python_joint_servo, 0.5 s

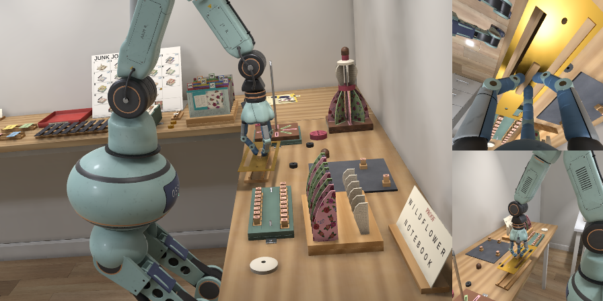R joints 0 9 132 1 29 0, 321 4 77, 0 1 -100, 100 0 0, 16, tips 0 -13 147, 14 9 147, -14 9 146. Torso joints 228. Base. Camera 525 -1549 604, -18 93 -31, 98 16 -11
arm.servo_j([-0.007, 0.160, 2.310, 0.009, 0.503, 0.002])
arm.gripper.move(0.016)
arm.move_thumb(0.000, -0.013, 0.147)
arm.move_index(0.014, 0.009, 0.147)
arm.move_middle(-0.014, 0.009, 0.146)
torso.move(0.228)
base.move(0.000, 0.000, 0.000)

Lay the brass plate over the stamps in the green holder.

arm.servo_j([0.307, 0.232, 2.190, 0.100, 0.562, -0.412])
arm.gripper.move(0.001)
arm.move_thumb(0.000, 0.000, 0.140)
arm.move_index(0.010, 0.000, 0.144)
arm.move_middle(-0.009, 0.000, 0.143)
